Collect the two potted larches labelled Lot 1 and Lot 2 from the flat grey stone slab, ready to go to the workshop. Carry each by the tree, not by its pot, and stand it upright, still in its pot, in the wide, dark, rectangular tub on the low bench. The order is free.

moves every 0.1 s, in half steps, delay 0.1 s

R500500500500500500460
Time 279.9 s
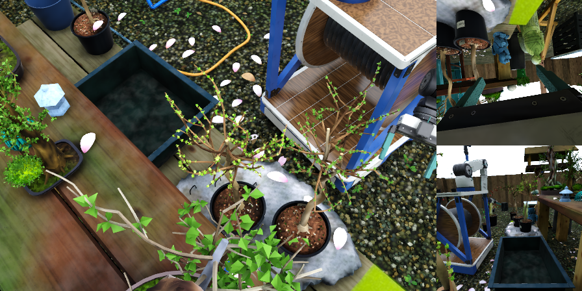C560 R607736366457545422589510456110

R496498501500502500500
R490492502502506499500
R479484506503514497500
R468476511502522495500
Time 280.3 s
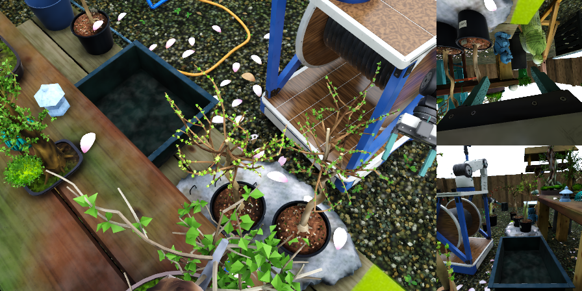C560 R604734366453546424587509452070

R457472515504528494500
R450470520506532493500
R448472527505536491500
R450474531504536490500
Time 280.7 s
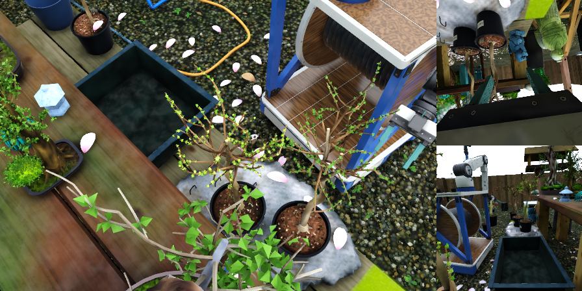C560 R595728370442551436576507436070

R451478535504536490500
R453480538504536490500
R455484539504536488500
R460486540504534488500
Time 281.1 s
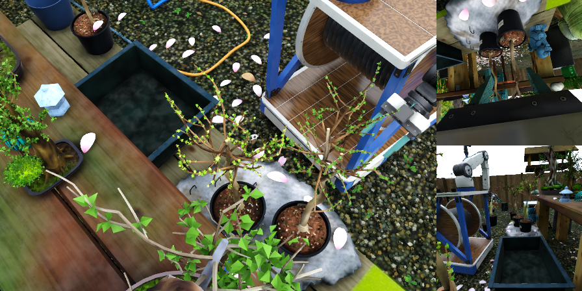C560 R585724378431558456556504417070

R461488543504534488500
R464490545501536487500
R466494544501536487500
R468494545501534487500
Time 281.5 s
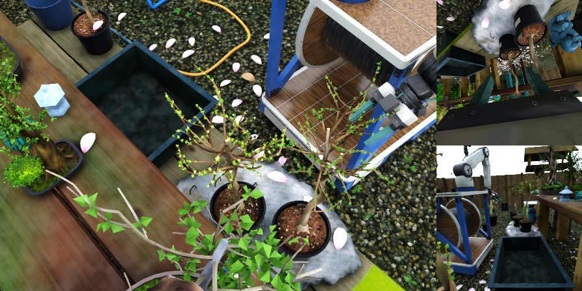C560 R576721387429565475533500405070

R473496545501534487500
R475498545500536489500
R477500544500536489500
R477500546499534487500
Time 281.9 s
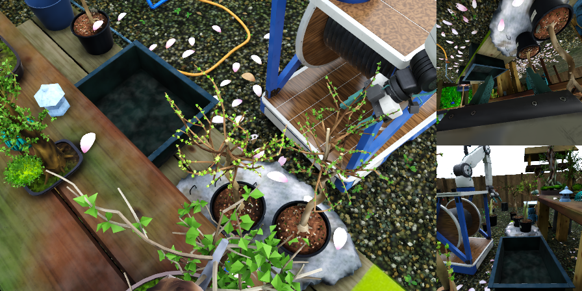C560 R570721399432573497503498400070

R481502544499534487500
R483502543497536488500
R485504543497536488500
R489506541498534490500
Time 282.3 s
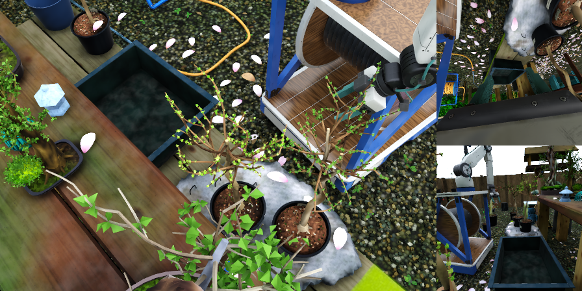C560 R566721407439579511479497402070

R490506539498534490500
R491506536496536491500
R493508535496536491500
R494508535496536491500
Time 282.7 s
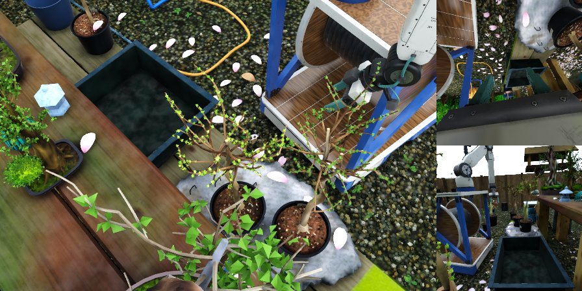C560 R564723416450583524454498411070

R496510532494536491500
R497510529494536491500
R498512527494536491500
R499512524494534491500
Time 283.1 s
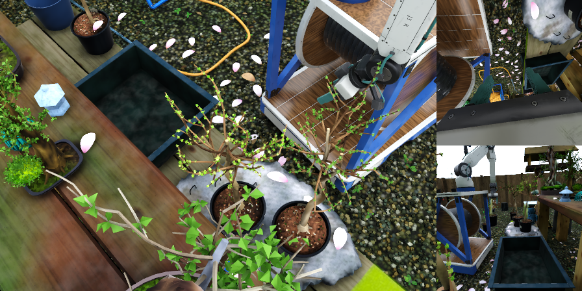C560 R563725422464587532431498428070

R500514522494534491500
R499514518493536494500
R498514516493536494500
R499516513493536494500
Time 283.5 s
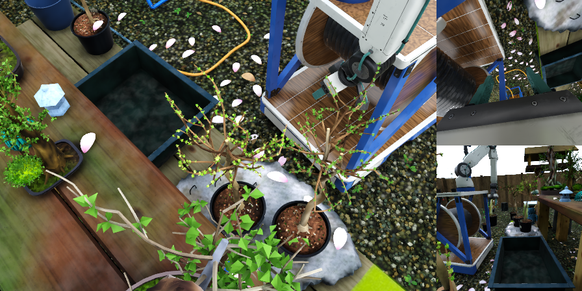C560 R563728427480591536412499452070

R499518509491536495500
R498518505491536495500
R497520503491534495500
R496520500490534496500
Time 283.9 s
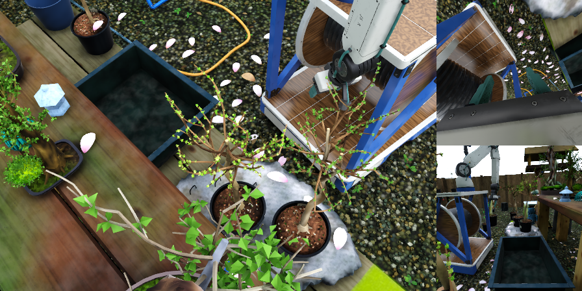C560 R562733429493594534403501477070

R494522496488536498500
R493524492488536498500
R490526487488534498500
R486526482487534499500
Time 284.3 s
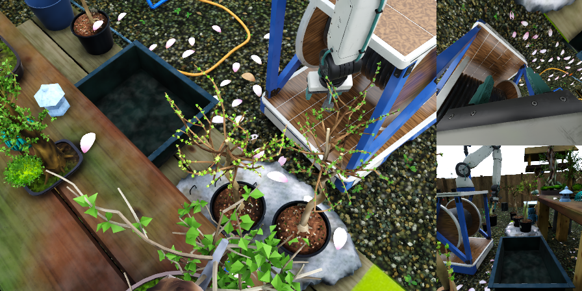C560 R561737427502596527400501501070

R483528479485534500500
R479528474483532500500
R475530469484532502500
R469530465483532505500
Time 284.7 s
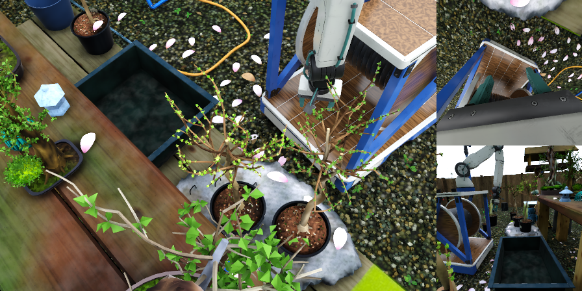C560 R557744422507599515404503526070

R463532461479530506500
R459532456477528507500
R454530454476528510500
R448528450475526512500
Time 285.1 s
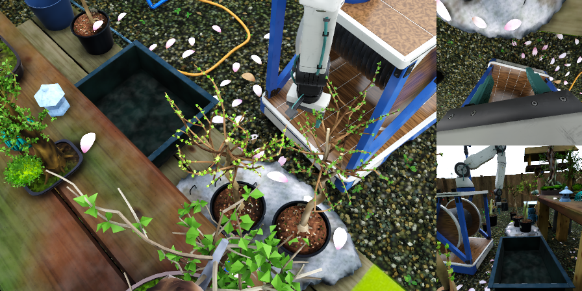C560 R548751413504600498412505547070

R444528447475524514500
R438526443474520515500
R435520440473518517500
R432516439473516519500
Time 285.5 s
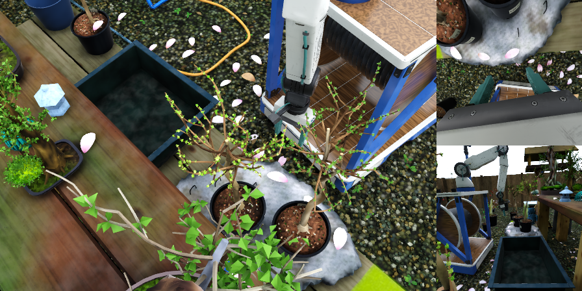C560 R533757400489597477422506562070

R434510438472514522500
R432504437473512524500
R433498436474510526500
R436494437474508526500
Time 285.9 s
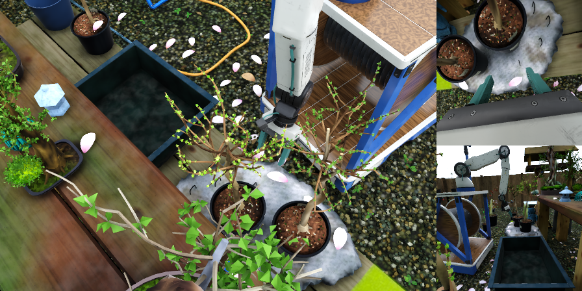C560 R520759387473588462427507568070

R443490443476506525500
R449486449479504523500
R465486460484504519500
R477488475490502513500
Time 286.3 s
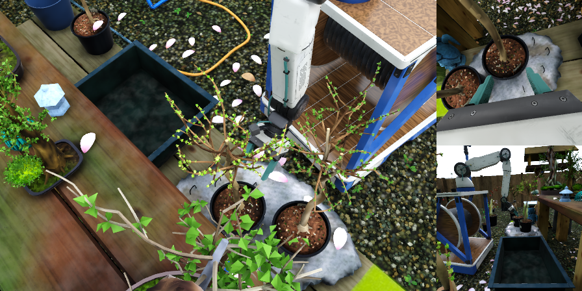C560 R507756375455573449429505570070

R488494487494500507500
R496498495
hold
hold
R500500500
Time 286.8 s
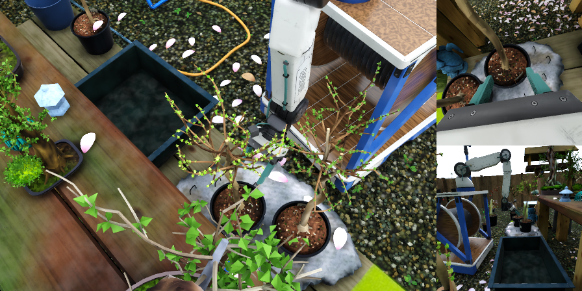C560 R506755373453570447429505570070

R494502491
R486502482
R475502465
R465504451500500500476
R461504447
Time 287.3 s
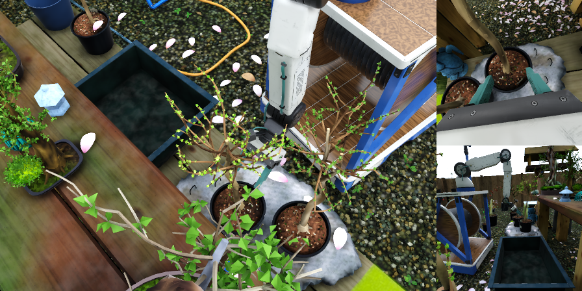C560 R503756369453571447429505570070

R464504452
R474502463
R484500476
R493498488
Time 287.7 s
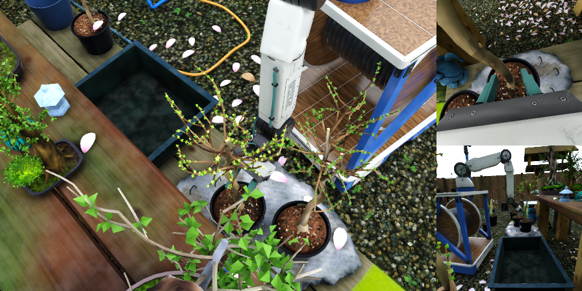C560 R495757358453571447429505570046

hold
R500500500
R500500500500500500465
hold
hold
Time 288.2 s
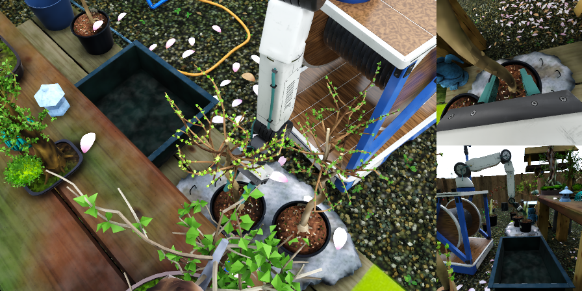C560 R494757357453571447429505570046

hold
hold
hold
R499498503
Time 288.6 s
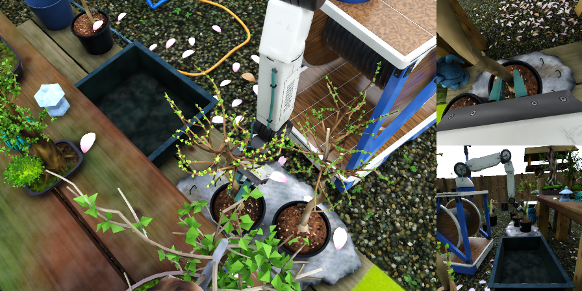C560 R494757357453571447429505570018

R497492503
R495484504503500501504
R493466505
R491450506
